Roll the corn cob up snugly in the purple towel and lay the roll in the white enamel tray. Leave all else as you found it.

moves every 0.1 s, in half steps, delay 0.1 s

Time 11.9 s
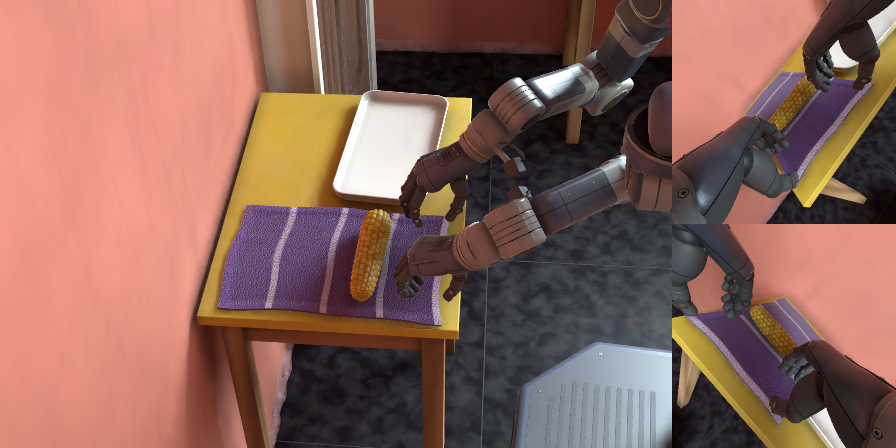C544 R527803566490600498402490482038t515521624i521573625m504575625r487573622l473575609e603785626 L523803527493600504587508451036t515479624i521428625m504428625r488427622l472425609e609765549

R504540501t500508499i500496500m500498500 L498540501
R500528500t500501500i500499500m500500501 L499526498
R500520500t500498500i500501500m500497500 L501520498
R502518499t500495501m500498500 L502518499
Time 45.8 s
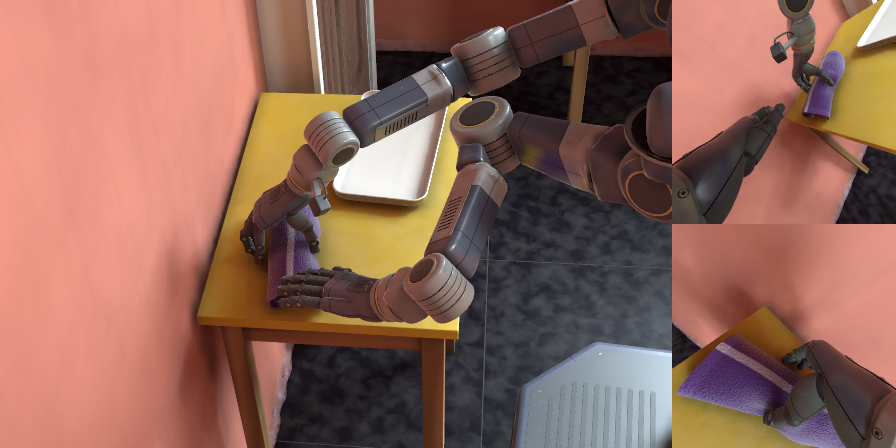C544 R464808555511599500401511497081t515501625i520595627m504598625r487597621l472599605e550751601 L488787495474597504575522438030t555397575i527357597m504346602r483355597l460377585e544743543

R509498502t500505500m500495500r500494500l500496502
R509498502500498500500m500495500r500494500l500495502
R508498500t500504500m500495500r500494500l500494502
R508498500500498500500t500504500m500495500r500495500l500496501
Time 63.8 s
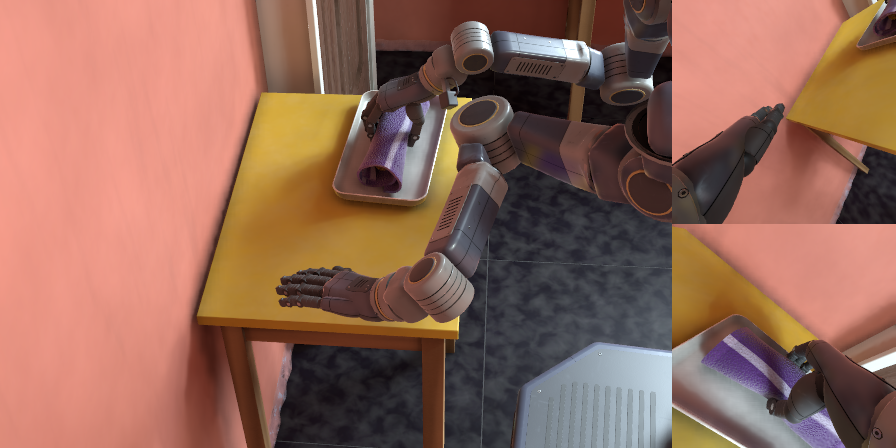C544 R512806621488599503402488515050t517516625i520581625m504581625r487581622l472578609e616784630 L488787495474597504575522438030t555397575i527357597m504346602r483355597l460377585e544743543

R513504496e511506488
R506502498e503502497
Re501500502
hold
Rr500497500
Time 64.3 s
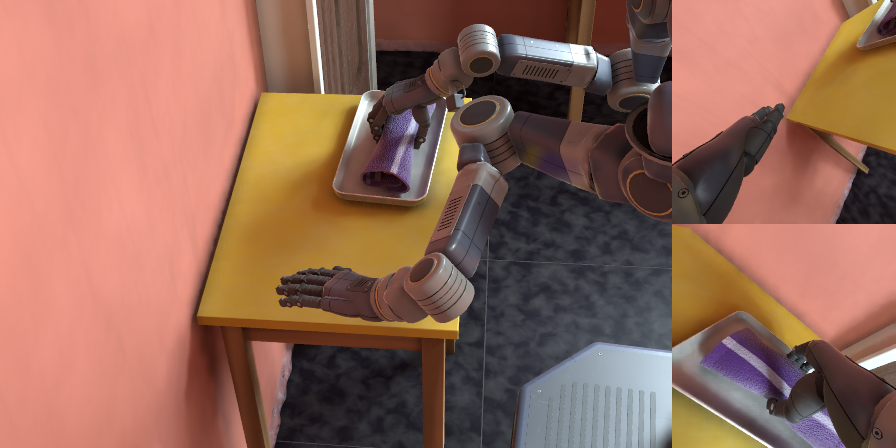C544 R514806621488599503402488515050t517517625i520581625m504581625r487581622l472578609e619785627 L488787495474597504575522438030t555397575i527357597m504346602r483355597l460377585e544742543

Le513536494
Le527570486
Le535584477
Le536582468
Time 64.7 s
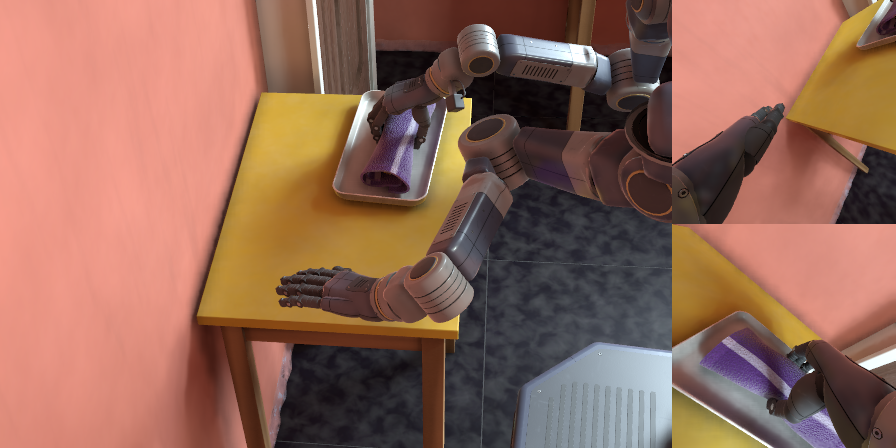C544 R514807621489599503402488515050t517517625i520581625m504581625r487580622l472578609e618785628 L488787495475597504575522437030t555397575i527357597m504346602r483355597l460377585e547750542

Le537576464
Le535570458
Le534566452
Le534560448
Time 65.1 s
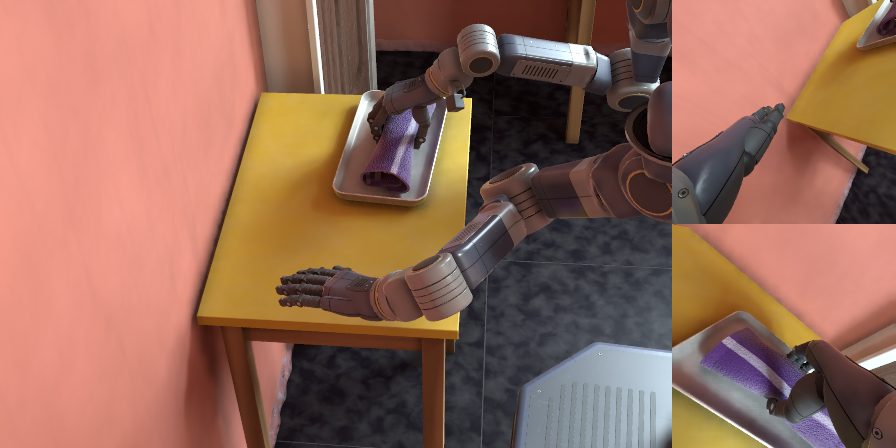C544 R514807621489599503402488515050t518517625i520581625m504581625r487580622l472578609e618785628 L488787495475597504575522437030t555397575i527357597m504346602r483355597l460377585e555767534

Le534554446
Le533548442
Le531544443
Le529536443
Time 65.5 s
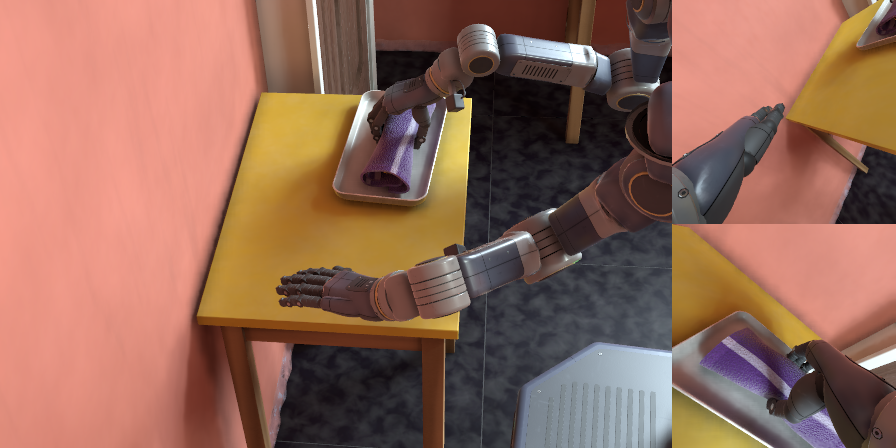C544 R514807621489599503402488515050t517517625i520581625m504581625r487580622l472578609e618785628 L488787495475597504575522437030t555397575i527357597m504346602r483355597l460377585e563779523

Le527530444
Le523526445
Le521522450
Le519516452
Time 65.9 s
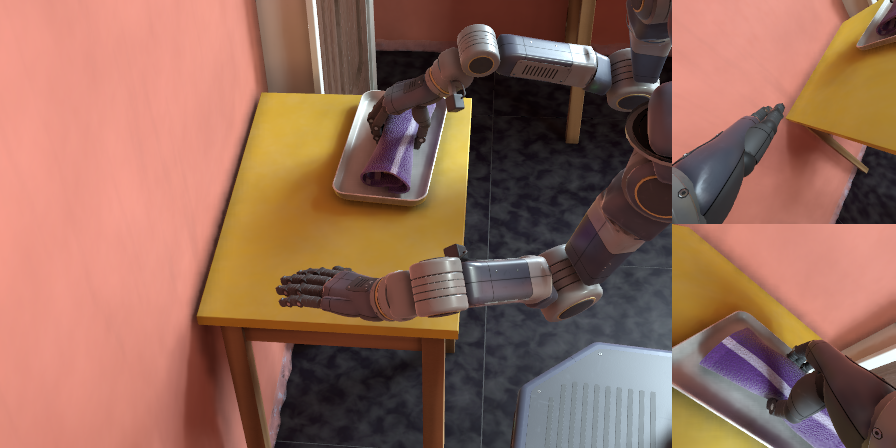C544 R514807621489599503402488515050t517517625i520581625m504581625r487580622l472578609e618785628 L488787495475597504575522437030t555397575i527357597m504346602r483355597l460377585e569786510

Le515512460
hold
hold
hold
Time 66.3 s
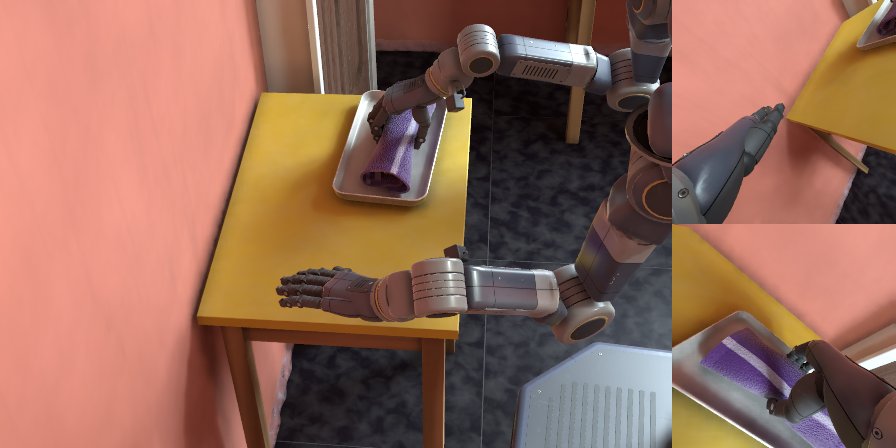C544 R514807621489599503402488515050t517517625i520581625m504581625r487580622l472578609e618785628 L488787495475597504575522438030t555397575i527357597m504346602r483355597l460377585e572789502

R502482499 L515500500
R503460497 L532500497
R501432489 L553502495
R501418475500502500500e452472543 L570504491
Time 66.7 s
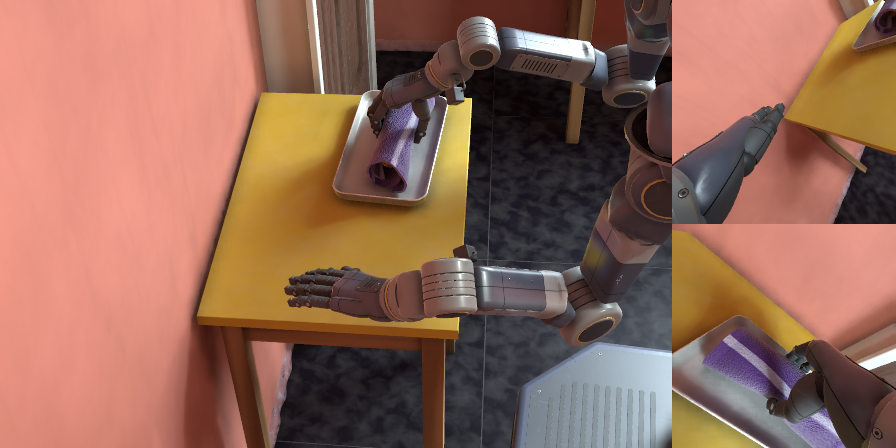C544 R514801620489599502402489515050t518516625i520581625m504581625r487580622l472578609e617785629 L493787495474597504575522438030t555397575i527357597m504346602r483355597l460377585e575790502

R502434443498502494500r501497499e439472535 L581506492
R501460414497502490500e427478514 L586506493
R501482398499504490500e422484496 L583506492
R499494394498504488500r500497500e419486487 L575506492
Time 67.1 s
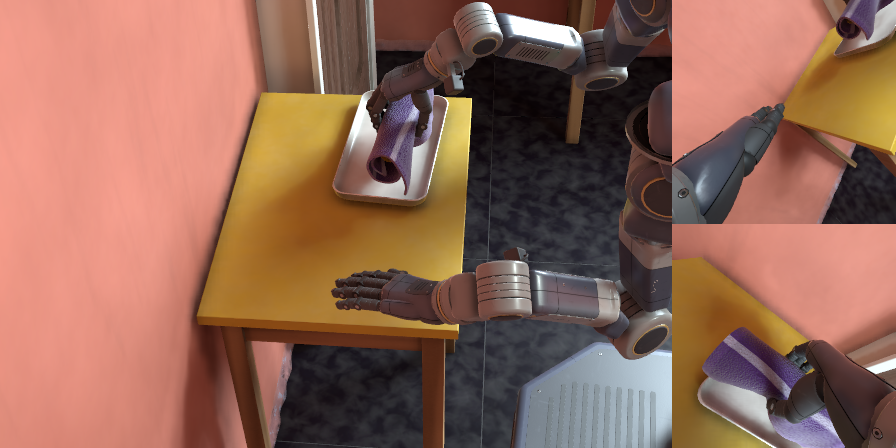C544 R514789606494600501402494517050t518516625i520581625m504581625r488580621l472578609e604780636 L510788493474596504575523438030t555397575i527357597m504346602r483355597l460377585e592792497

R499500394497504489500e416486477 L558506493
R499500394497504489500e417484468 L541504496
R499500394497502489500e417480460 L520502498
R499498394498502488500e421478453
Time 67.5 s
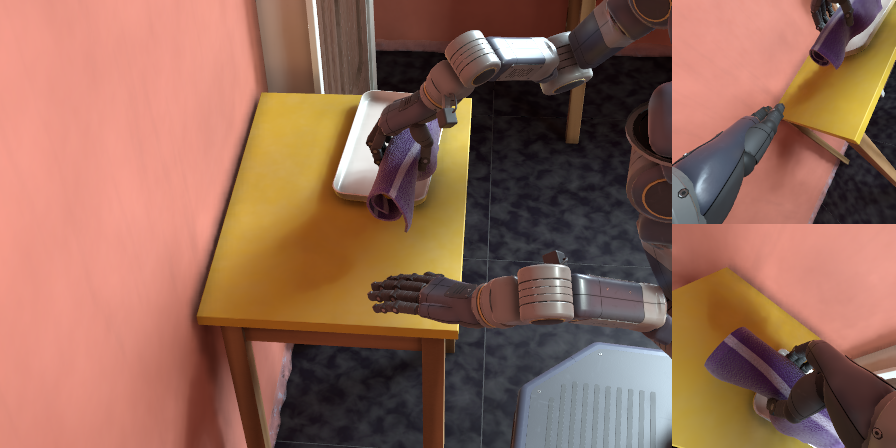C544 R514790583503600499402503520050t518516625i520581625m504581625r487580622l472578609e587776631 L522790492474597504575523438030t555397575i527357597m504346602r483355597l460377585e609791492

R501498393498504488500e425476443
R501498393497504490500e433476437
R501500393497502490500e440478432
R503508399497502489500e452480431
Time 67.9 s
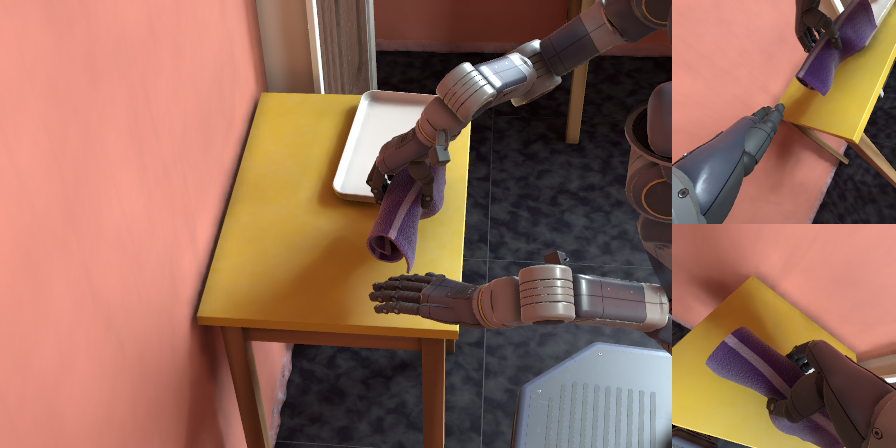C544 R514790560511599498403511523050t518516625i520581625m504581625r487580622l472578609e570771618 L522790492475597504575522437030t555397575i527357597m504346602r483355597l460377585e610791492

R512536423497502490500e483498449
R519560451e510518472
R520562477e522524491
R515550493498500501500
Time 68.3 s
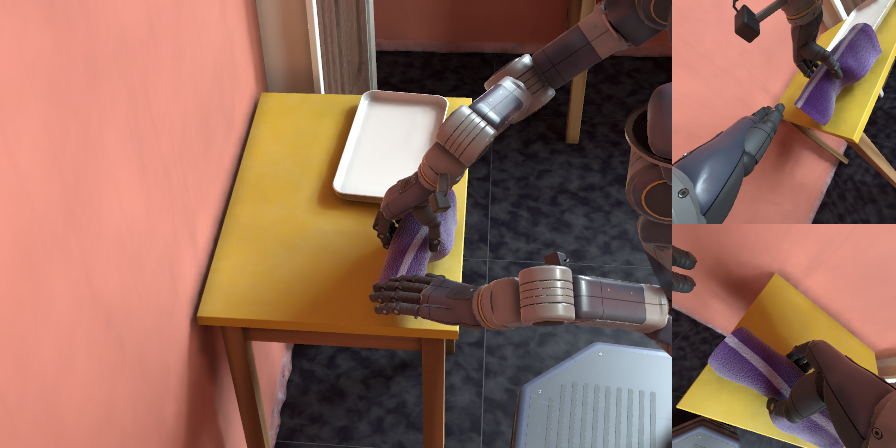C544 R517799544517599496404517524050t518516625i520581625m504581625r487580622l472578609e565771607 L522790492475597504575522438030t555397575i527357597m504346602r483355597l460377585e610791492

R508536500
R502526501
R501514502
hold
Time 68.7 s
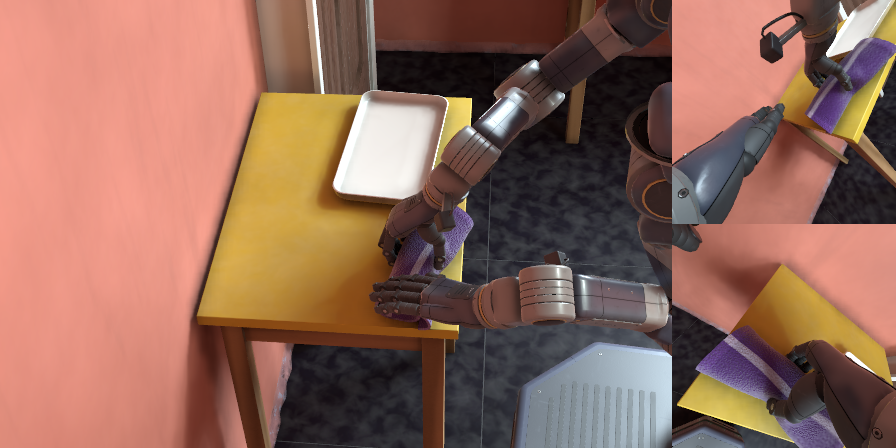C544 R518807544517598496404517524050t518516625i520581625m504581625r487580622l472578609e570774607 L522790492475597504575522438030t555397575i527357597m504346602r483355597l460377585e610791492

R502498501
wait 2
Rt499514498i500494500m501498500r500502500l500504500
Rt498495501i500506501m500509501r500511500l500512499
Rt497482500i501515500m500515500r500516500l500519497
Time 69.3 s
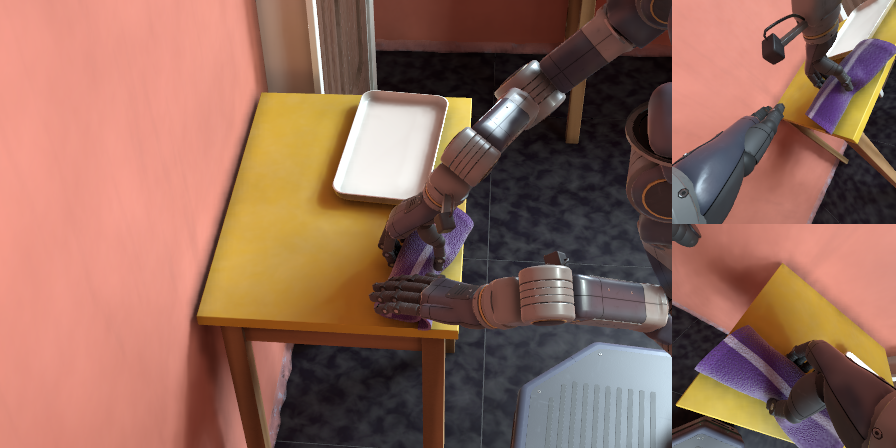C544 R518807544517598496404517524051t517516625i520582625m504582625r487582622l472580609e570775607 L522790492475597504575522438030t555397575i527357597m504346602r483355597l460377585e610791492

Rt498479499i501515499m500515499r500514500
R502500501t499483498i500511499m500509499
Rt500494499i500503500m500503500l500502499
hold
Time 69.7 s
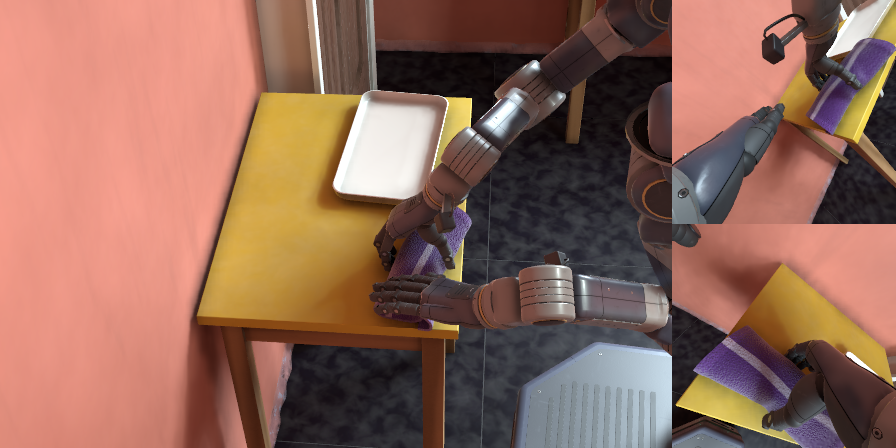C544 R518807544517598496404517524088t515495624i521599625m504598625r487598622l472597606e570775607 L522790492475597504575522438030t555397575i527357597m504346602r483355597l460377585e610791492

R502496499t500497500i500502500m500504500r500504500l500504498
R502482499t500492499i500508499m500509500r500508500l500507496
R502462501t500493499i500507499r500508500 L503498503
R503438510499500504500 L507502515502502499500
R505426524497502509500e489486518 L511506530505502496500
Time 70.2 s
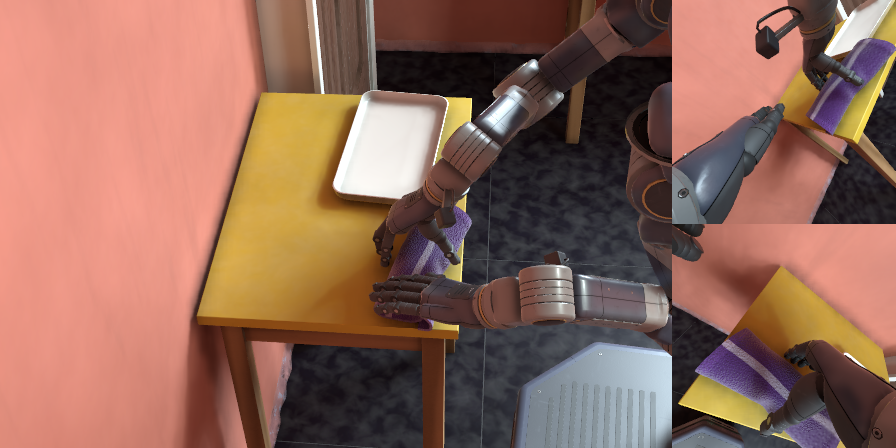C544 R518803544517599496404517524096t515488623i521605624m504605625r487605622l473601604e569774607 L522790492475597504575522438030t555397575i527357597m504346602r483355597l460377585e610791492

R508444548491502517500e522506546 L519510549507504494500
R514468569487500525500e565534564 L524516566508506491500
R517480578484500530500e597548565 L528518579512506490500
R517484576484500532500e614548552 L530520585512506490500
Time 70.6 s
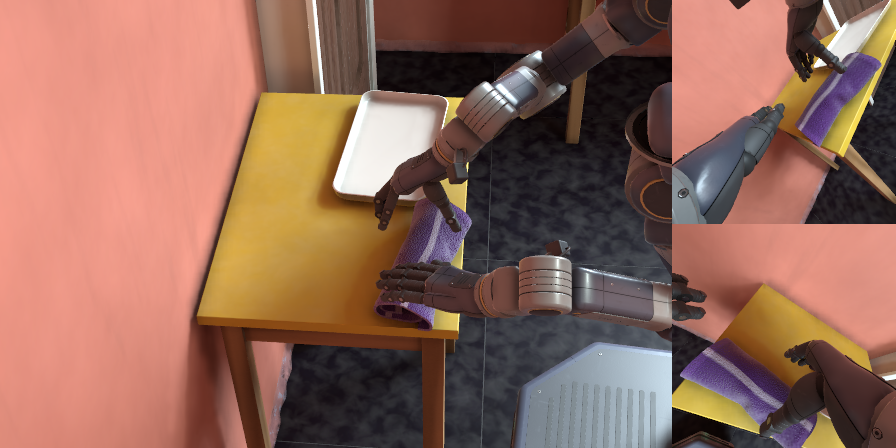C544 R519792553504599489403506524096t515488623i521606624m504607625r487607622l473601604e574775616 L525792502479597509574522436030t555397575i527357597m504346602r483355597l460377585e617789488

R513484571486502529500e624546532 L531520583512508490500
R513486565487502527500e634548495 L530520579512508490500
R511490551490502522500e624544461 L527520575512506490500
R507492538492502515500e594530451 L526518572512506490500
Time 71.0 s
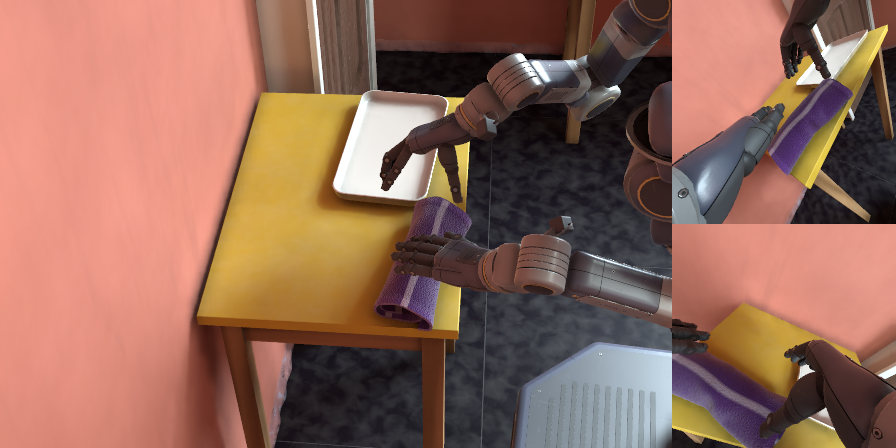C544 R521788569482596478404487524096t515488623i521606624m504607625r487607622l473601604e601786622 L532797521488598519572521434030t555397575i527357597m504346602r483355597l460377585e623786482

R502494520496500507500e549512469 L519514555510506491500
Re514504490 L513510538507504494500
L508504521
hold
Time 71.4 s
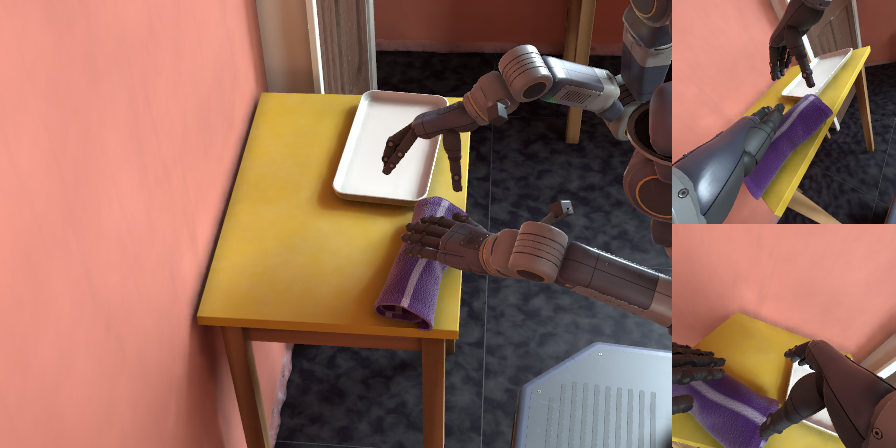C544 R522787573475593474405481525096t515488623i521606624m504607625r487607622l473601604e614790615 L536800533495597525571521433030t555397575i527357597m504346602r483355597l460377585e623785479

R502500501
hold
hold
hold
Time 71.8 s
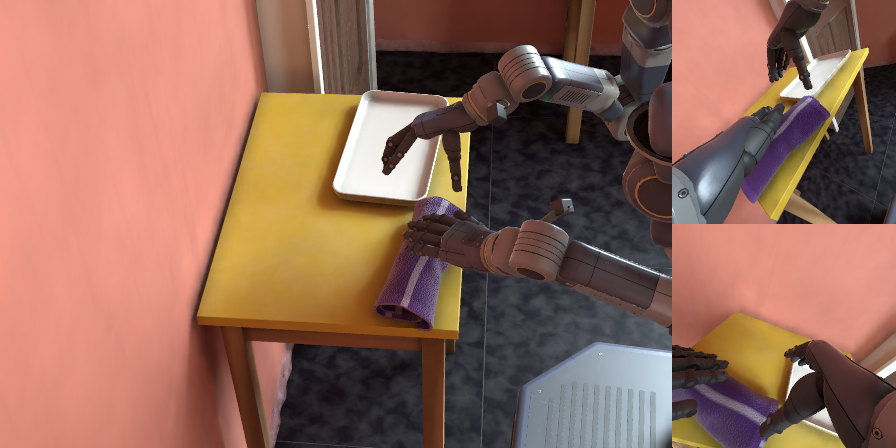C544 R522787573475593475405481525096t515488623i521606624m504607625r487607622l473601604e614790615 L536800534495597526571521433030t555397575i527357597m504346602r483355597l460377585e623785479

hold
L504514507
L508528512500502500500
L510538514
L508542512
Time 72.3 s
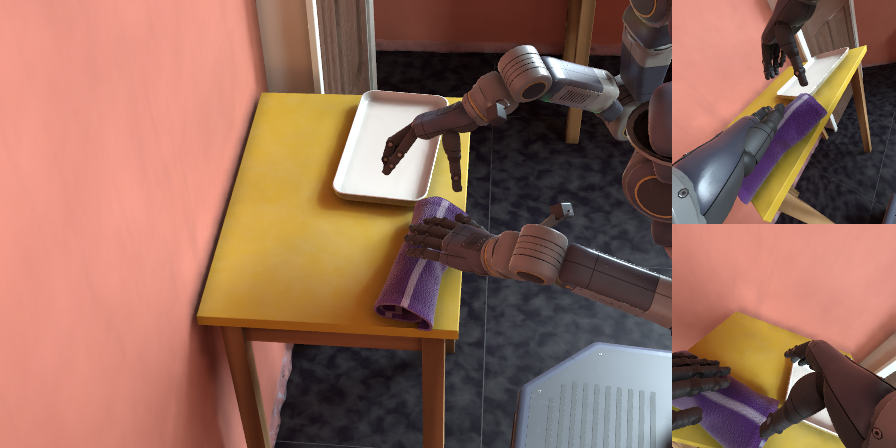C544 R522787573475593475405481525096t515488623i521606624m504607625r487607622l473601604e614790615 L537805536496597526571521432030t555397575i527357597m504346602r483355597l460377585e624785478

L506540507500502500500
L501532504
R501504498501504502500 L485522507499500498500
R497508497 L468514512498498494500m500503503
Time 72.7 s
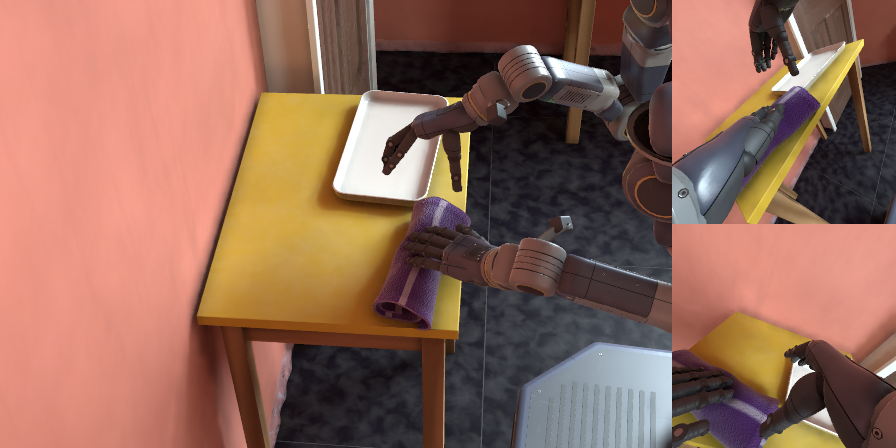C544 R522787573475593475405481526096t515488623i521606624m504607625r487607622l473601604e614790615 L537812538495596527570523432032t555397575i527356596m504344599r483353595l460377585e626783476

R479506500 L449514517495496491500r500503503
R462502507500498500500 L434516522494496487500m500504504r499503503
R456500507500496500500 L425518522494496487500m500503503
R454500507500496500500 L425516520495496489500i499504505
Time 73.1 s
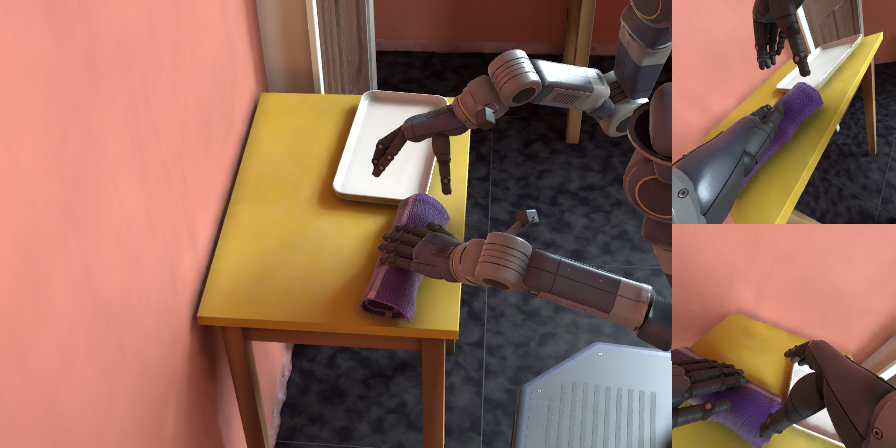C544 R516788574474593475405481526096t515488623i521606624m504607625r487607622l473601604e610789617 L525813542498597526573519434031t555397575i527354593m504347602r482356598l460377584e614789483

R456498507500496500500 L427514520497494490500i499505506l500501501
R456496507500496500500 L428516517496494493500m500499500l500500501
R456498507500496500500e459478529 L431518514498496499500t499500502m500498499r500499499
R458498506500496500500 L437518513497496505500t497500504i500499499
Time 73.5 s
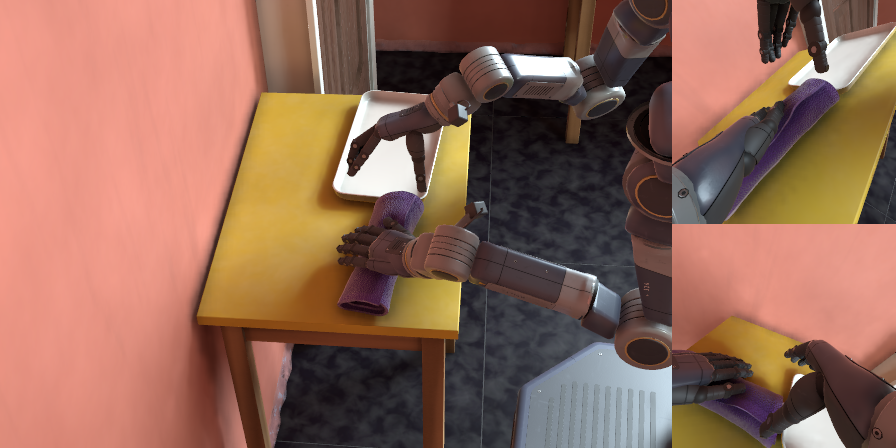C544 R506788575476594474404481523096t515488623i521606624m504607625r487607622l473601604e600785624 L508815547502597525575515436028t558396571i526359599m504347603r482356598l460377585e597793492

R464498507501496502500 L448518509498496507500i500498498
R472498504 L462514505497496505500t496501505m500499498
R486498502 L475500501497498503500m500498498l500500499
L487484498t496501505m500499499
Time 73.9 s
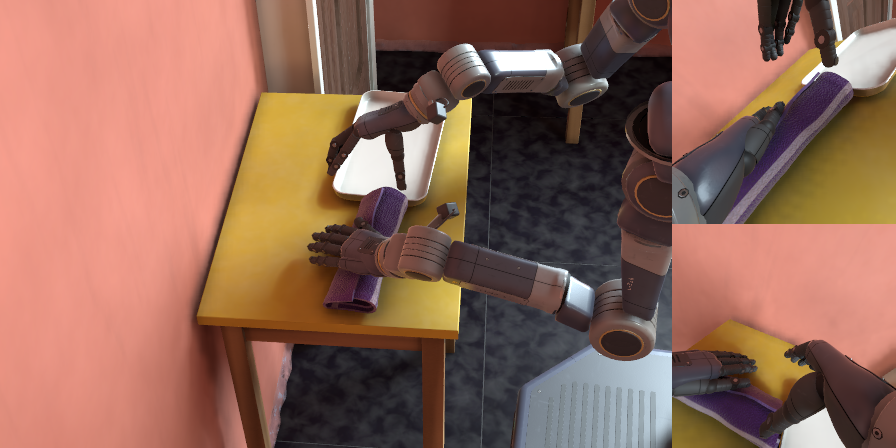C544 R499788577476593474404481521096t515488623i521606624m504607625r487607622l473601604e593781627 L497817550497597526576519438029t557396573i526357597m504346602r482355597l460377586e589792497

L498472494t499502503m500501501l500501500
L510462493t499501502m500501501l500501501
L534452488t500500499l499498497
L557448481t501499498m500501500l499497496
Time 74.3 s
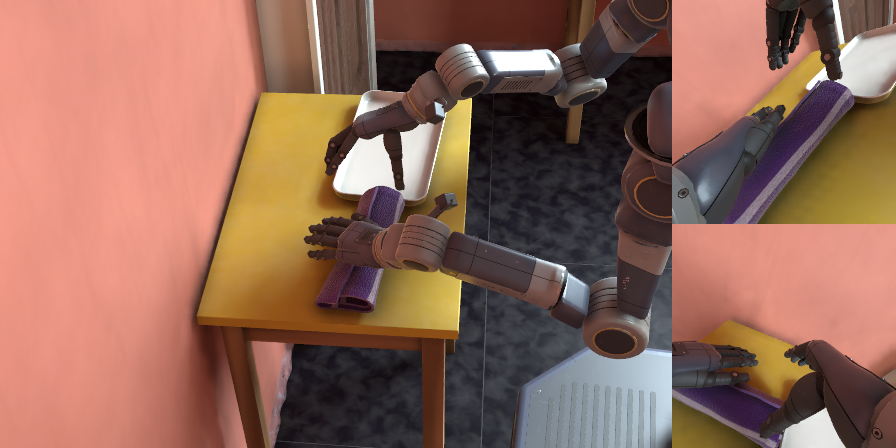C544 R498788577476593474404481521096t515488623i521606624m504607625r487607622l473601604e593781627 L498811548497597524576518438031t554397577i526357597m504346602r482355597l461381590e587792497

L577466477501500502500m500501500
L583492477501500504500t501499498
L571514481501500504500
L552526486
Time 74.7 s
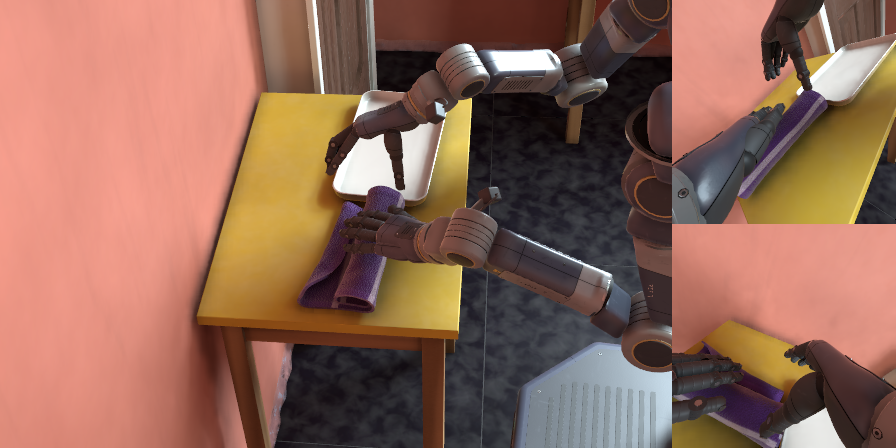C544 R498788577476593474404481521096t515488623i521606624m504607625r487607622l473601604e593781627 L514805544494597525576520438029t555396575i526357597m504347602r482355597l460380589e600793491

R500500500 L527534494501500502500
L510532497
L504520499m500500501
Ll500498497
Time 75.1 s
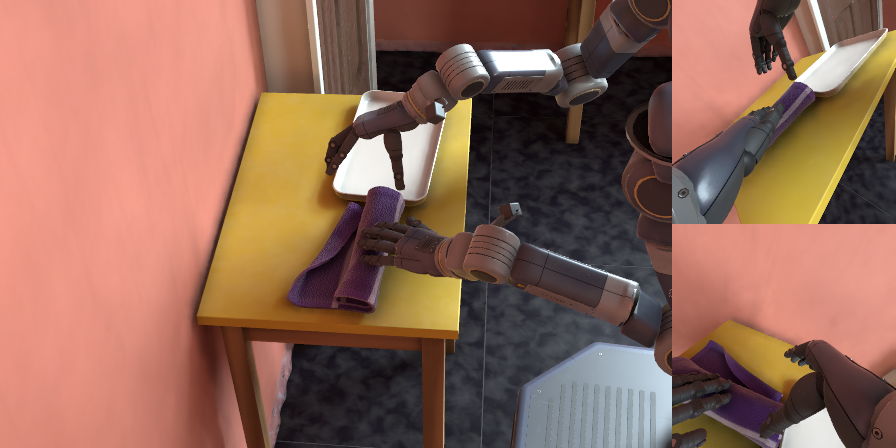C544 R498788577476593474404481521096t515488623i521606624m504607625r487607622l473601604e593781627 L519811542492596526576523439030t555396574i526357597m504345599r482354595l460379588e610791485

Lm500503504r501502503l500501500
Lm500504505l500500499
Lr501503504l500500499
Lm500504505l499497494
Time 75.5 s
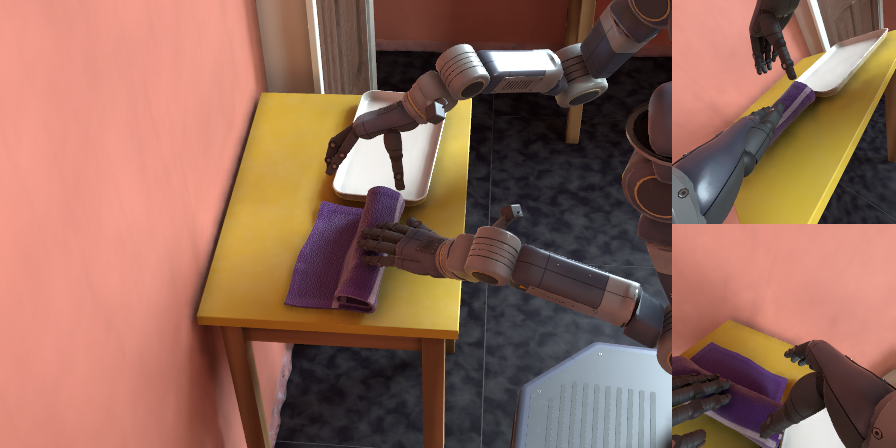C544 R498788577475593474404481521096t515488623i521606624m504607625r487607622l473601604e593781627 L519811542491596526576524439030t555396574i526357597m504345600r482354596l461379588e610790485

Lm500504505r501503503l498496493
Lm500505506r501504504l498496492
Ll499498495
Ll500500498
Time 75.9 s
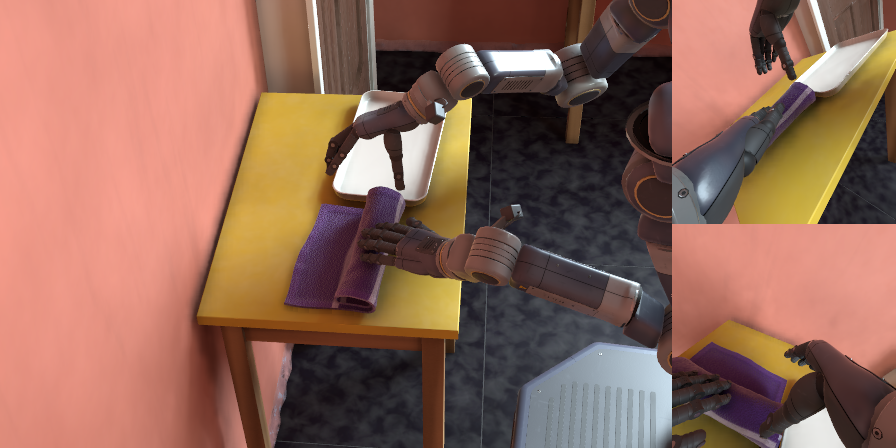C544 R498788577476593474404481521096t515488623i521606624m504607625r487607622l473601604e593781627 L519811543491596526576524439030t555396574i526357597m505345600r482354596l460376583e611790485

Lm500506506r501504504l500501502
R507504496 Lm500506506l500500501
R518510490 Lr501504504l500501502
R531520484 Lm499505506l500501502
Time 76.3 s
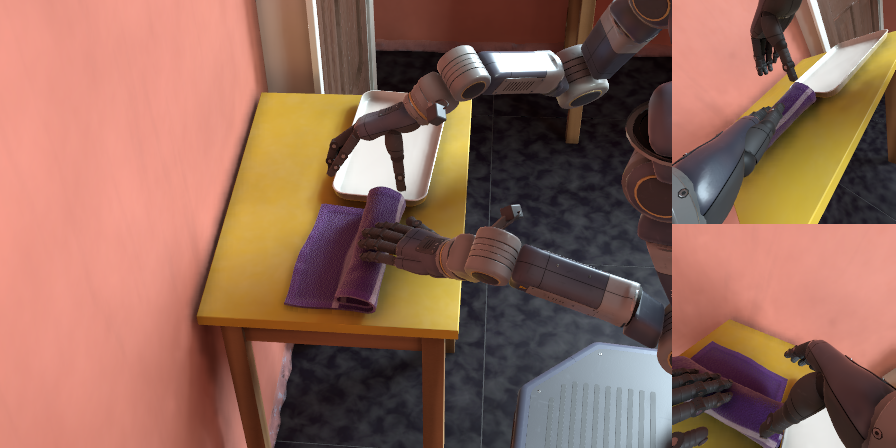C544 R499789576475593474404481521096t515488623i521606624m504607625r487607622l473601604e593781627 L519811543491596526575524439029t555396574i526357597m505346601r483355597l460376583e611790485

R540530480500502500500
R535536479e544522472 Lm499506507r500503504
R523540487
R511538495
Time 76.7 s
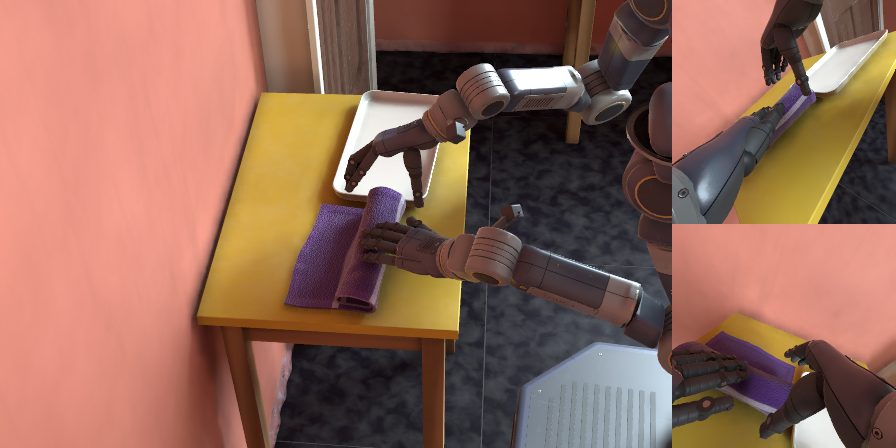C544 R506796572475593474404480522096t515488623i521606624m504607625r487607622l473601604e602786622 L519811543491596527575524439029t555396574i526357597m505346601r483355597l460377585e611790485

R504534499 Lr500504504
R496522499 L495510504
R487508500500498500500 L484512509498500492500
R477502501500496500500 L467514516497500489500r500503504
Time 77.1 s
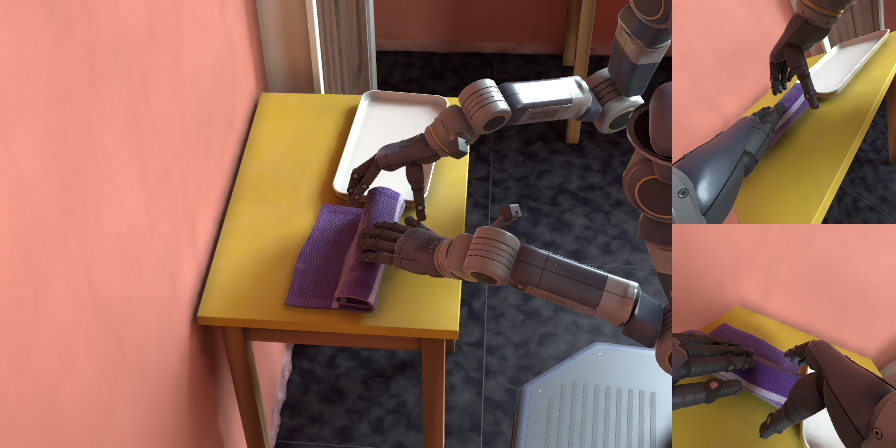C544 R506802572475593474404481521096t515488623i521606624m504607625r487607622l473601604e607788618 L518811543491596527576524439029t555396574i526357597m504346602r482356597l460377585e610791485

R468500503500494500500 L452516523494498487500m500506506
R462500507 L444518523494496487500
R459498508500496500500 L441520520494498487500i501502502
R458498506500494500500e456476528 L442520515496498487500r501501501l501500500
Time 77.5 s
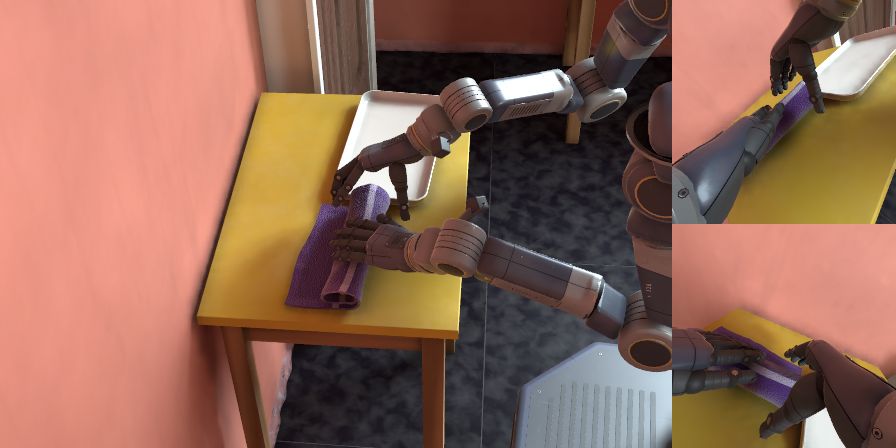C544 R499802573477593473404481518096t515488623i521606624m504607625r487607622l473601604e600785623 L506813547495596526578520441029t555396574i526354594m503349605r482357600l460377585e599793491

R459498508500494500500 L443520513496496487500i501504504
R464498507498496501500 L451518511495496489500i501504505m501501501r501500500
R470498505 L462514507i501504505m501500500r500499499
R482498503500498500500 L476502503496500495500i500504505m501498499r500499498
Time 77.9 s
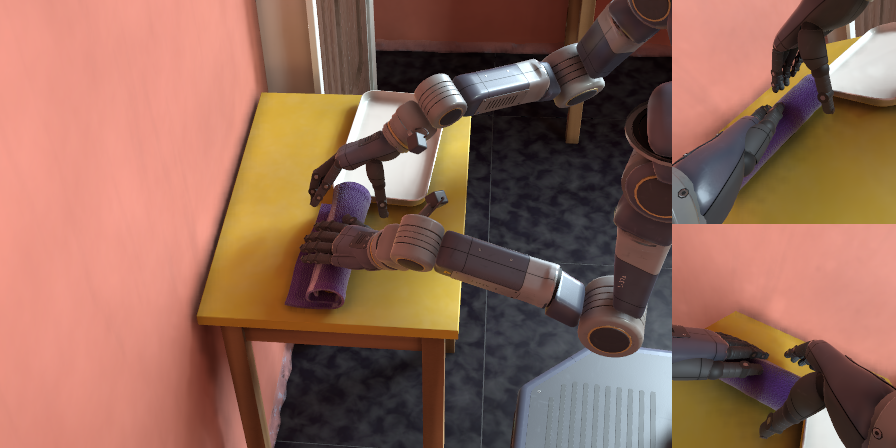C544 R490802574478593472403481515096t515488623i521606624m504607625r487607622l473601604e591781627 L494815550500597525581515443027t556395573i527356596m504351606r483357600l461377585e586792498

R494498500 L485486500t499501502m500497497r500499498
L494472500t499501503m500497497r499498498
L501458498i499500500m500498497
L525454494501498502500i500498498
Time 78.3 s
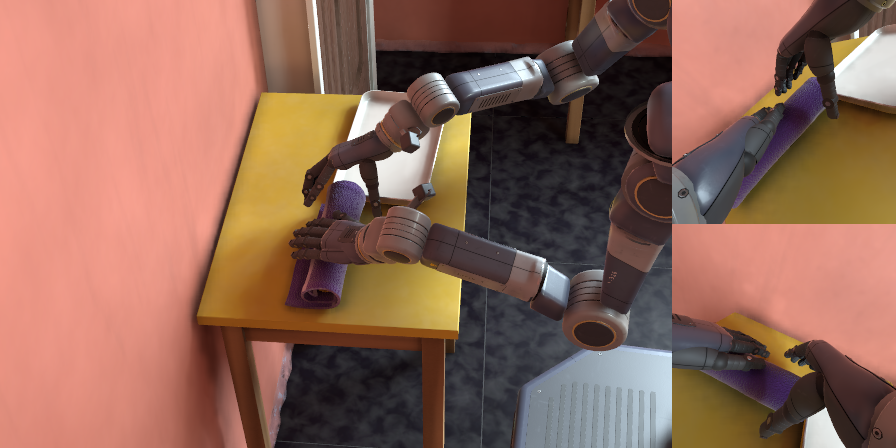C544 R488802575478593472403482514096t515488623i521606624m504607625r487607622l473601604e589779628 L491811550502597524581513443028t556396575i527359600m505348603r482355597l461377585e580791501

L559464489500500508500i500498497
L574488488502500512500t501500499i500498498
L568514490502500514500
L546532493501500510500t500500499
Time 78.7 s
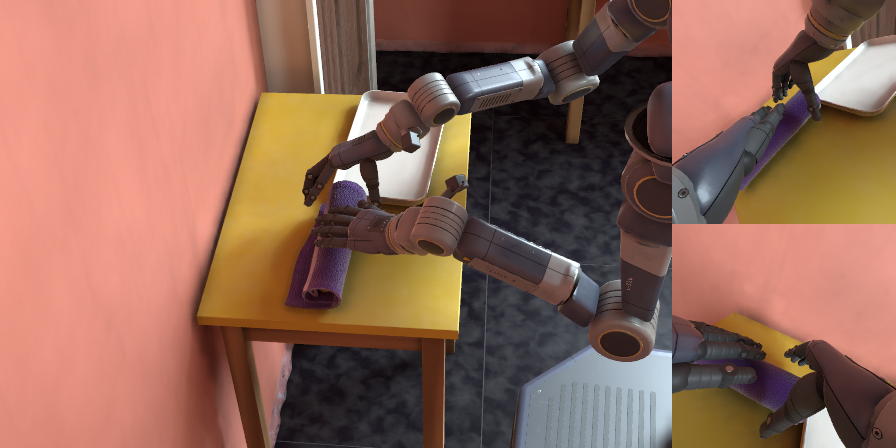C544 R488802575478593472403481514096t515488623i521606624m504607625r487607622l473601604e589779628 L503806548495597525581519444030t556396575i527357597m505347602r482355597l461377585e589793496

L520538498
L506528500
L504518499m500502503
Lr501503503
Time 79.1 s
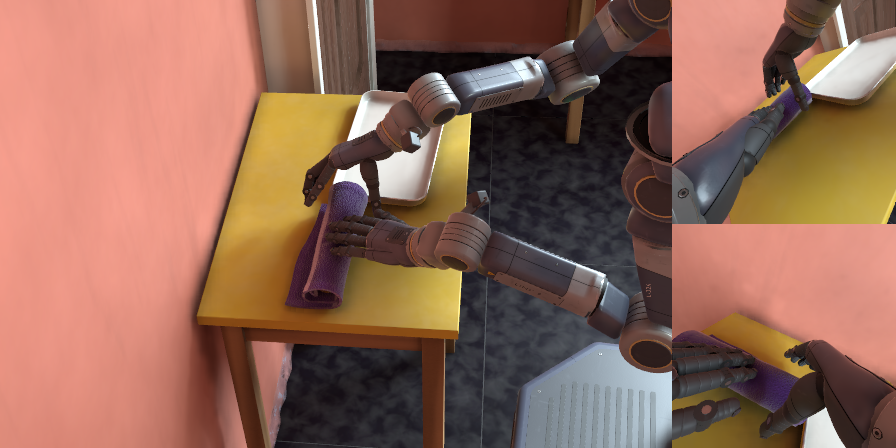C544 R488802575478593472403481514096t515488623i521606624m504607625r487607622l473601604e589779628 L507811548490596526580523444031t556396574i527356597m505343598r482352594l461377585e599793491

Lm500505506r501504504l499500500
Lm500506507r501505506
Lm499507508r501506507
R501498502 L494510502l500501501
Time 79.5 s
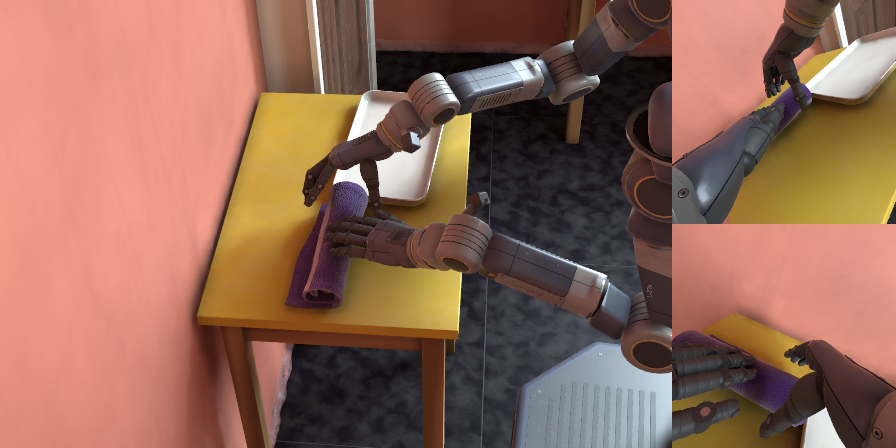C544 R488802575478593472403481514096t515488623i521606624m504607625r487607622l473601604e589779628 L507811548489596526579524444031t556396574i527356597m505344598r482353594l460377585e600793490

R502498506501502502500 L479510506m499507508r501506507
R490500509 L459512510497502490500m499507508r501506507
R473500508500498500500 L442514515497500489500m499507508r501506506
R458500506 L434516516496500487500m499507508r501505506
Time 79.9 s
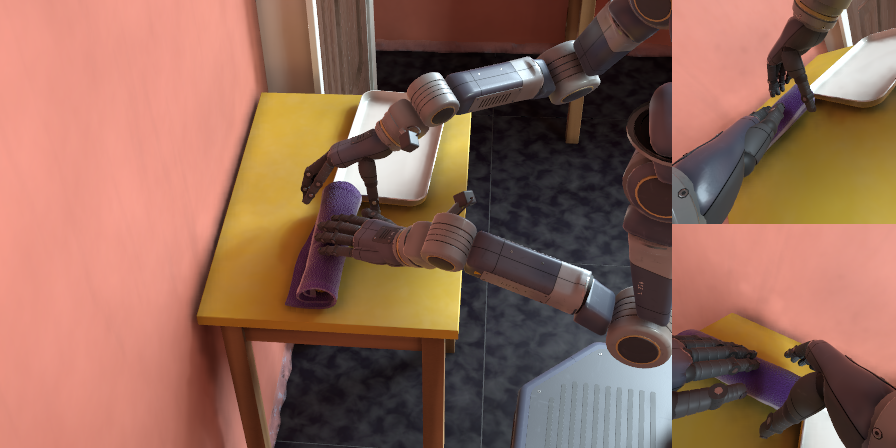C544 R487802576477593472403481514096t515488623i521606624m504607625r487607622l473601604e589779628 L500811549490596526580524444031t556396574i527356596m504346601r482355597l460377585e595793493

R454500507500496500500 L433518514496498487500
R458498506e463472509 L442516509497498489500i500503503m500505505r501502502
R468496505500498500500 L456514507497498490500m500503503
R480498502500498500500 L471502502r500500499
